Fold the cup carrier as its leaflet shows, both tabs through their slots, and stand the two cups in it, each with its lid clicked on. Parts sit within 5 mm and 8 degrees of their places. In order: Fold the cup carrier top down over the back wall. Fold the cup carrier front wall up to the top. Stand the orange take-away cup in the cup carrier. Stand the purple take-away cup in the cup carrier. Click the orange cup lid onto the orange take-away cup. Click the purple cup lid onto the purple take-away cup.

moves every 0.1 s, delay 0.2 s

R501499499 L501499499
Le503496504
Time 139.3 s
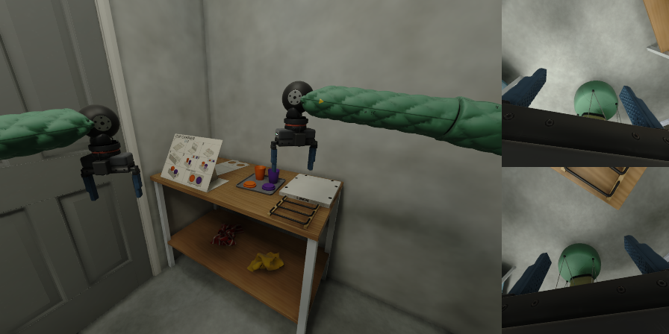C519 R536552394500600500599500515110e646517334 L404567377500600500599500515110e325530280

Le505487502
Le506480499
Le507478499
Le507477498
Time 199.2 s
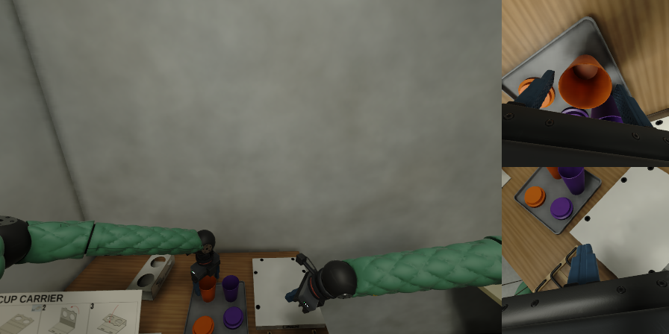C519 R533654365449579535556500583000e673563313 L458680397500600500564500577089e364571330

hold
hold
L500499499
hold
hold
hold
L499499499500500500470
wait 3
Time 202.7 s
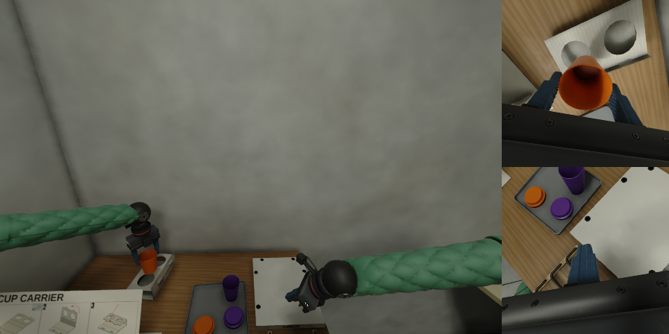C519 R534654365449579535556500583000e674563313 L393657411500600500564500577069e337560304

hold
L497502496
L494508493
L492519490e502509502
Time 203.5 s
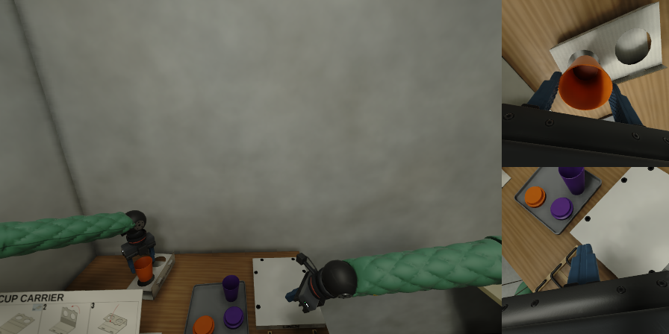C519 R534654365449579535556500583000e674563313 L389666408500600500564500577069e335563303

L500523500
L499514499
L500510498501500500515
hold
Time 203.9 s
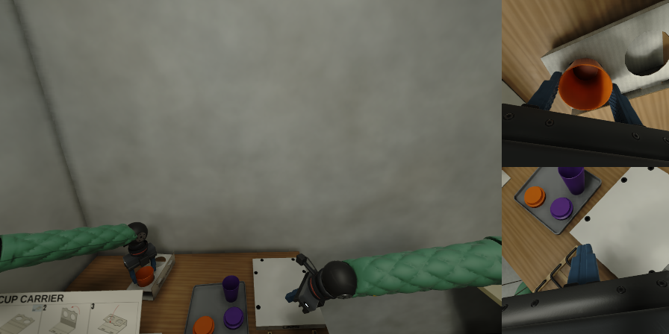C519 R534655365449579535556500583000e674563313 L389679408500600500564500577069e337569304

hold
hold
hold
L500499499
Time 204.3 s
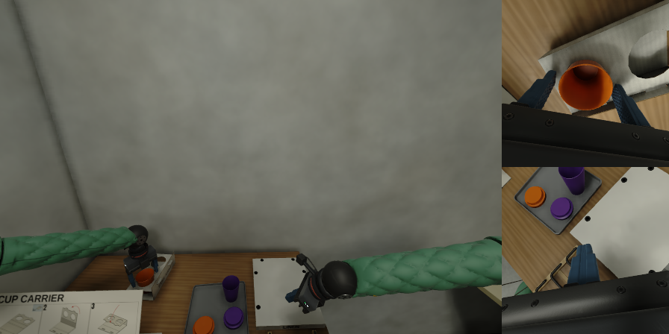C519 R534655365449579535556500583000e674563313 L389681408500600500564500577084e337571304

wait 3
L499492499
L500485499
L503471499e503489505
L510464498500500500504
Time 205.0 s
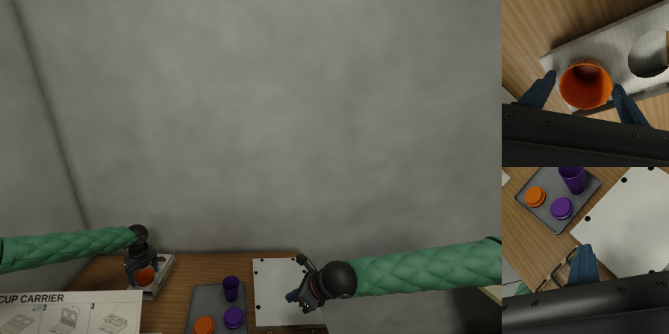C519 R534655365449579535556500583000e674563313 L389679408500600500564500577084e337571304

L526467496
L543480494
L553490494e520498525
L555495494e523498528
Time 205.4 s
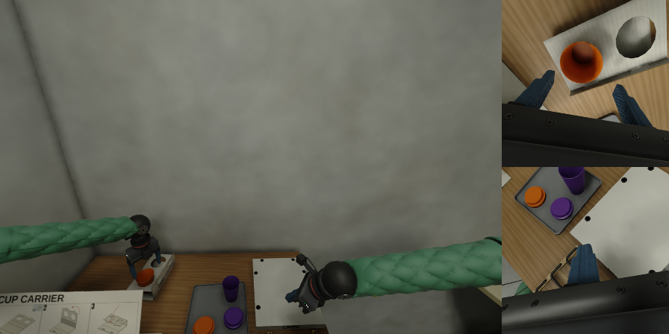C519 R534655365449579535556500583000e674563313 L396668407500600501564500577088e336565304

L556497494e525502527
L555497493e525503527
L554499492e527505527
L555498493e529504527
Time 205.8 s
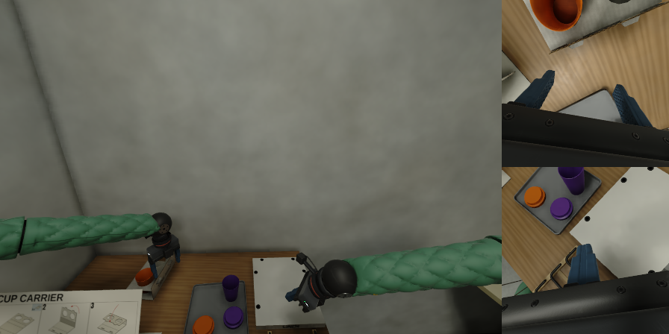C519 R533654365449579535556500583000e674563312 L418665405500600500564500577088e343562312

L555498493e530506527
L554497494e532504528
L555498494
L555497494
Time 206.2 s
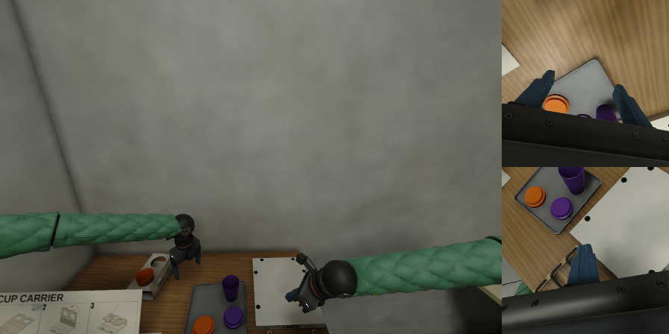C519 R533654365449579535556500583000e674563313 L441665402499600500564500577088e352562321

L554498493e535507525
L554497493e537505525
L550497493e538505524
L545498494e534507520
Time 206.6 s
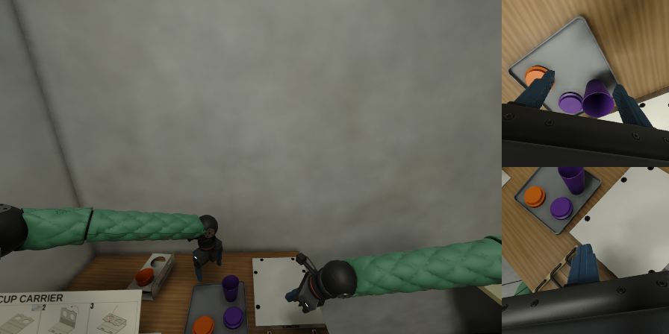C519 R533654365449579535556500583000e673563313 L464665400500600500564500577088e365563331

L533497496e527507515
L519498497e518505510
L508498498
L501499498
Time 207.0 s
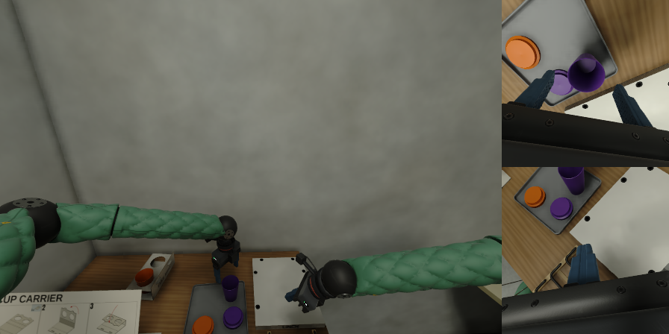C519 R533654365449579535556500583000e673563313 L480664398499600500564500577088e376564338

hold
hold
L500499499
hold
hold
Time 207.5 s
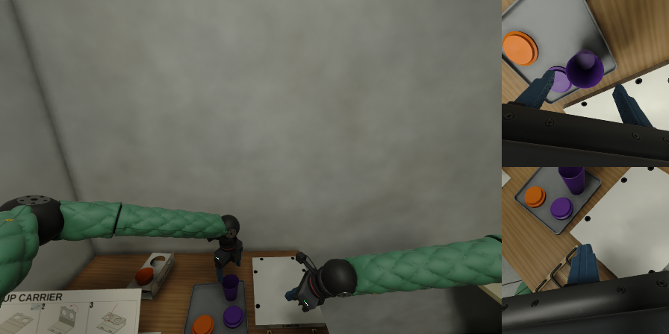C519 R533653365449579535556500583000e673562313 L481663398500600500564500577088e378562339

hold
hold
L499504499
L500511499
L500522498
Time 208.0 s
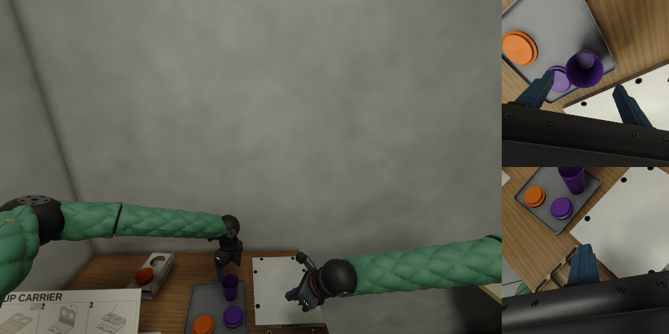C519 R533653365449579535556500583000e673562312 L482663398500600500564500577088e378562339

L500528498500499500500
L500527498e510521504
L500518499e508514503
L499513499e509511504
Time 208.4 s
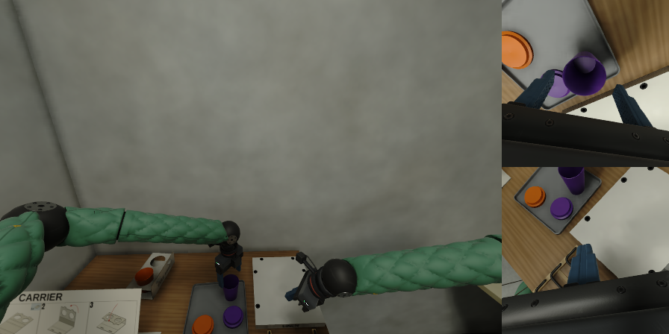C519 R533653365449579535556500583000e673563313 L482672398500600500563500577088e380568340

L499510498
L500504499
hold
hold
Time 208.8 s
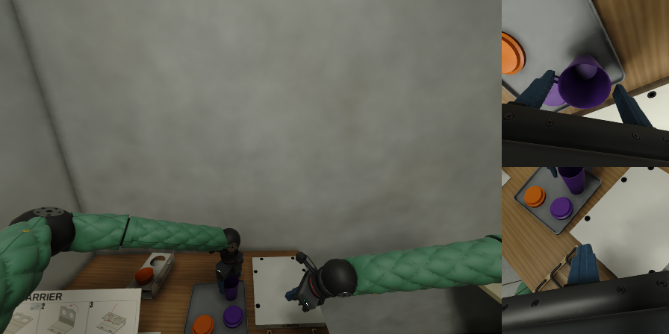C519 R533653365449579535556500583000e673562312 L482678397500600500563500578088e381571340

hold
hold
hold
L498498498
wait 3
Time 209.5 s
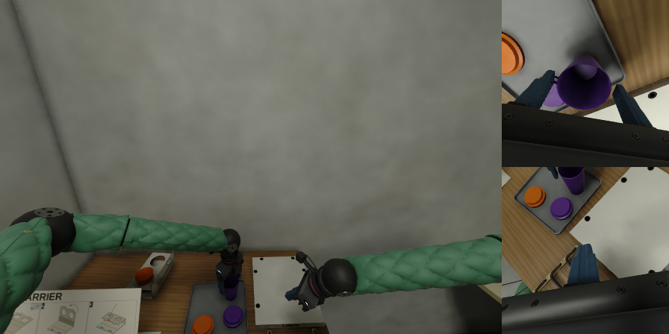C519 R533653365449579535556500583000e673562312 L482679397500600500563500578088e381571340

L499499499500500500470
hold
hold
hold
hold
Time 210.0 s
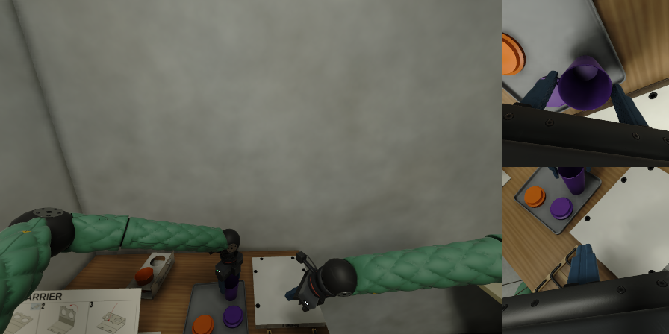C519 R533653365449579535556500583000e673562312 L482679397500600500563500578070e381571340

L500498499
L500497499
L499492499
L499485499
L499473499
L498461499e497483499
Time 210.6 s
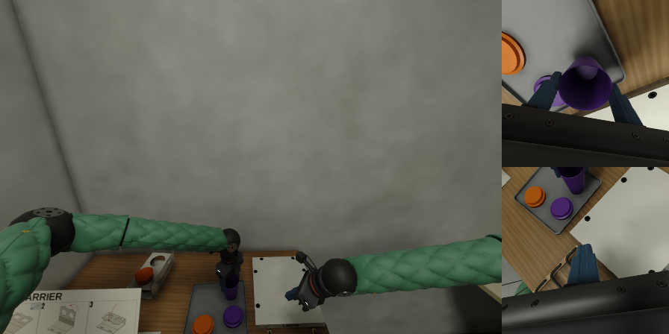C519 R533653365449579535556500583000e673562312 L482678397500600500563500578069e381571340

L491452501e493477497
L482452505e489476494
L465465510e481485489
L453480514499501499500e475495485
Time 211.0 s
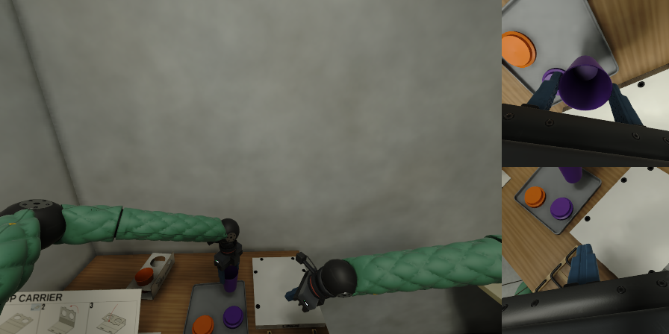C519 R533654365449579535556500583000e673563312 L481665398500600500563500577069e378564338

L445493517e476501485
L444499517500500500500
L443501517
L444499516
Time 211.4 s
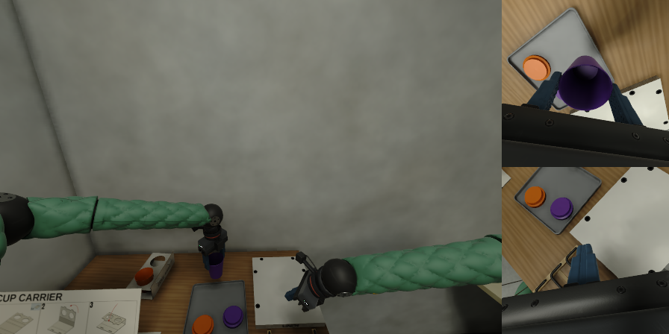C519 R533653365449579535556500583000e673562313 L464654404501600499564500577069e367557332

L446500516e484505488
L444500516e486503489
L443500517e488504490
L443501517e489509491
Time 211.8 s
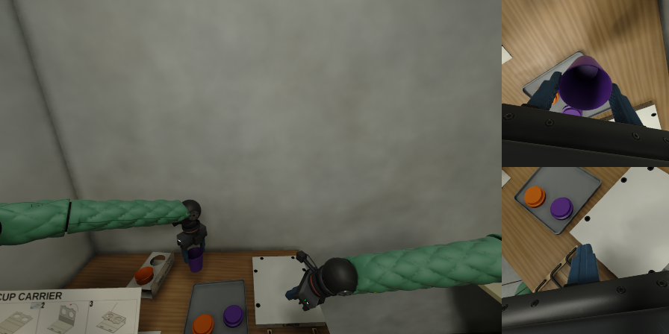C519 R533652365449579535556500583000e674562312 L441655411500600500564500577069e357558325

L445500517e490509491
L444499517e493508494
L444501516e496509497
L446499516e497509497
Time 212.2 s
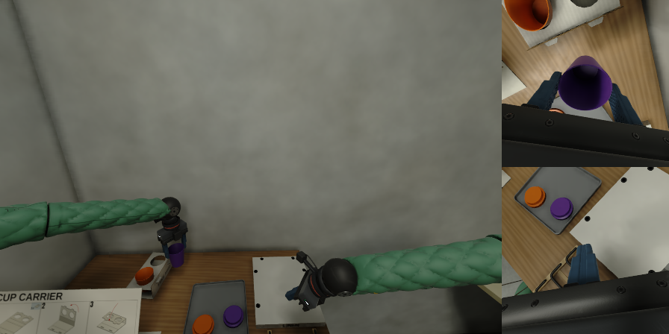C519 R533653365449579535556500583000e674562312 L419656419501600500564500577069e350560319

L450498514e499509500
L457500512e502509502
L468499509
L481500505
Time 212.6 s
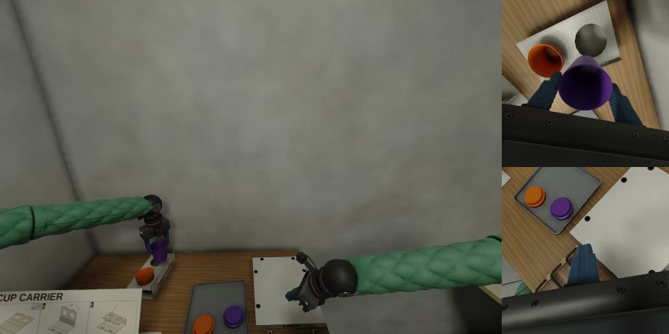C519 R534653365449579535556500583000e674562312 L397656426500600500564500577069e346562315

L491499501
L497498500
hold
hold
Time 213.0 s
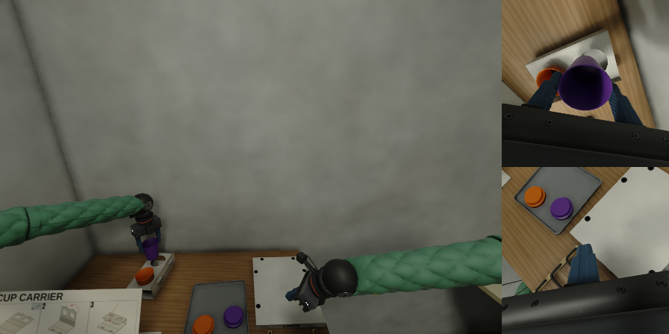C519 R534653365449579535556500583000e674562312 L388657429500600500564500577069e345562314

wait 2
L502502501
L505508504
L507518507
L508527509
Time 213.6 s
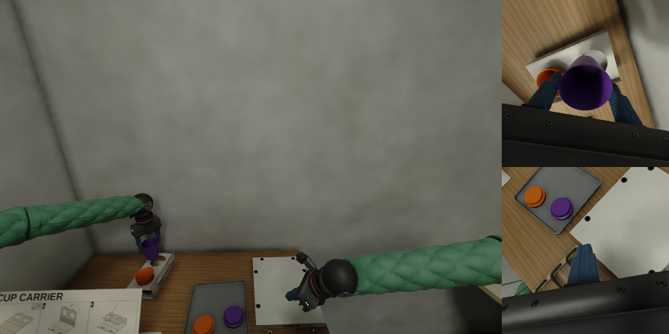C519 R534653365449579535556500583000e674563312 L388657429500600500564500577069e346563315

L505534505e520523518
L502536501e517522514
L499529499
L499522498
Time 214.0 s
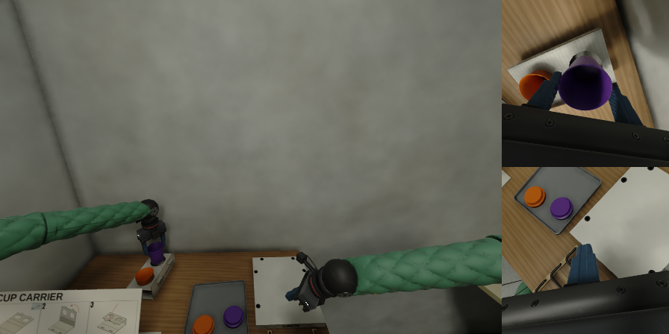C519 R534653365449579535556500583000e674562312 L391668432500600499564500577069e351569319

L499513499
L500510498500500500515
L500504499
L500500499
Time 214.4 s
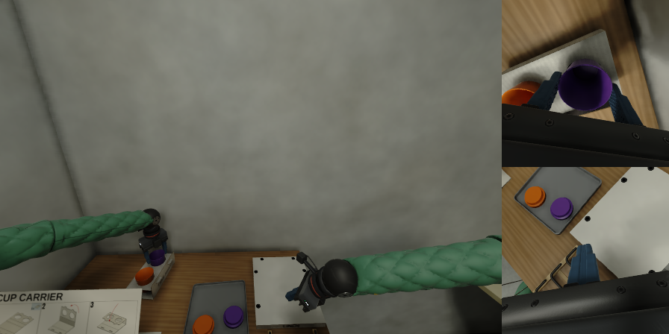C519 R534653365449579535556500583000e674562312 L391678432500600500563500577069e353574320

hold
hold
hold
L499493499
L500485498500500500494
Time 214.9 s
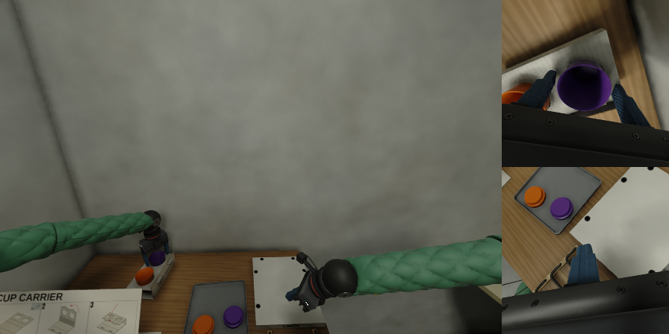C519 R534653365449579535556500583000e674562312 L391680432500600500564500577084e353575321

L503471496e501488501
L508464491
L520471479
L532487467500500500500
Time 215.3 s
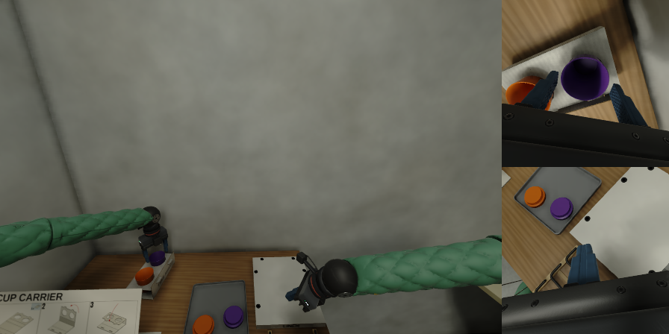C519 R534653364449579535556500583000e674562312 L392672431500600500564500577078e352572319

L539497462e496497496
L541498461e498496498
L541499461e500497500
L542500459e501499501
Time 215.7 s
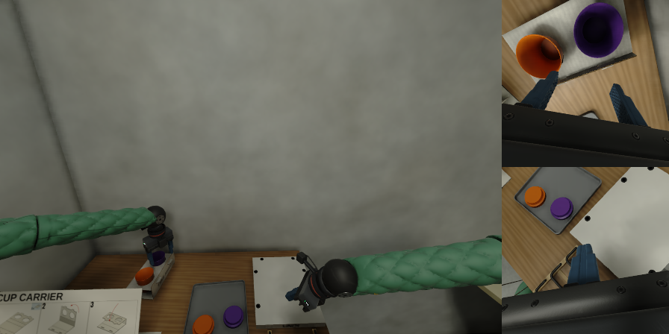C519 R534653365449579535556500583000e674563312 L405667419500600500564500577078e347566316

L541500460e503500503
L540501461e504502504
L540504461e506505506
L539506461e508506508
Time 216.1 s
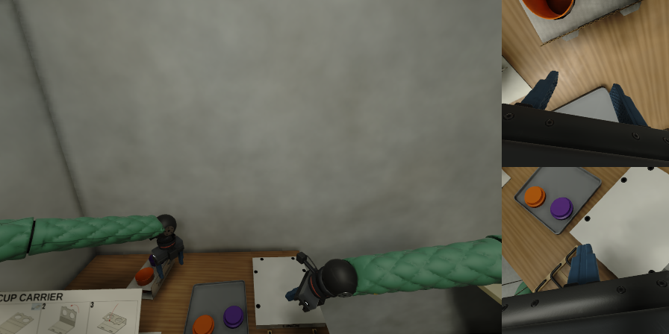C519 R534653365449579535556500583000e674563312 L422667403500600500564500577078e345564314

L540508461e509506509
L540509461e511507511
L540512461e514511513
L539514463e514514513
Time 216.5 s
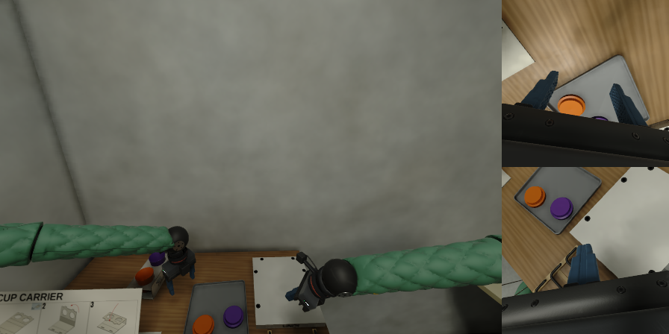C519 R533653365449579535556500583000e674563312 L438670388500600500564500577078e346564316

L537513464e516514514
L532513467e515513513
L523509477e513510511
L514505486e510508508
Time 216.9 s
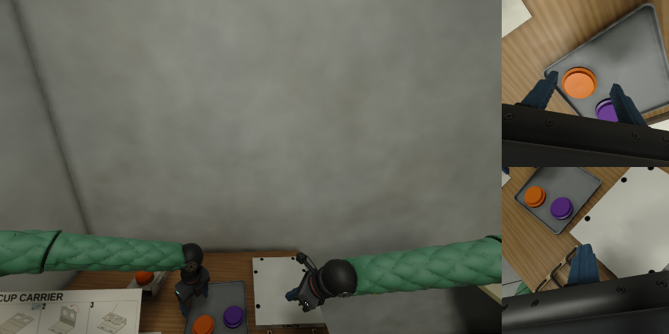C519 R533653365449579535556500583000e673563313 L454676373500600500564500577078e351568320

L506502492e506505505
hold
hold
hold
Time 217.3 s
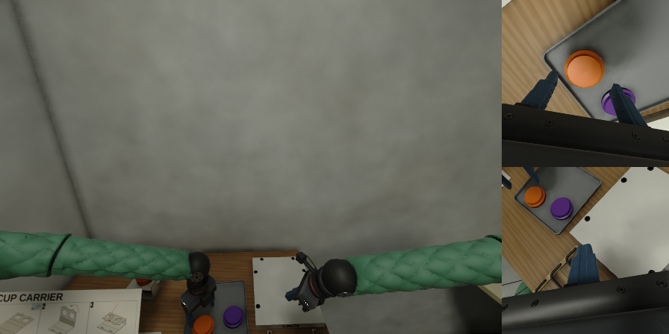C519 R533653365449579535556500583000e673562313 L459678368500600500564500577078e354569323

hold
L500499499e506491506
Le512479511
Le516473513
Le517472513
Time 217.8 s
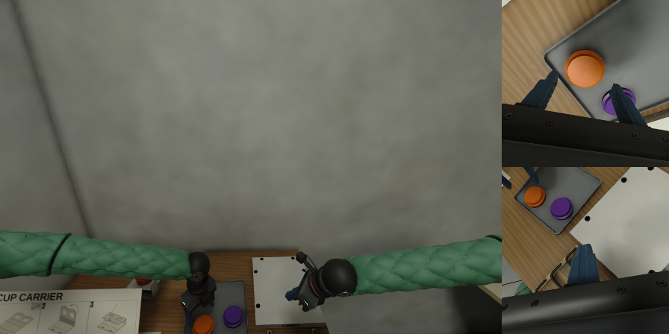C519 R533653365449579535556500583000e674562313 L459678368500600500563500577078e355568323

Le517473512
Le518473512
hold
hold
